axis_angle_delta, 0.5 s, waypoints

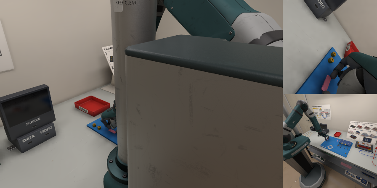R 194 483 13, 20 0 -98, 2 100 0, 18, tips 17 24 106, 17 70 107, 6 45 65. Base. Camera -241 28 478, 73 54 -43, 60 -80 2

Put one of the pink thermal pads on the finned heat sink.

position: 0.1 0.4 7.1; rotation: -0.94 -0.24 0.23 0.1; gripper: 1.5; thumb: 0.0 0.2 -0.1; index: 0.0 -0.3 -0.1; middle: 0.0 -0.1 0.2
base: 0.0 0.0 0.0
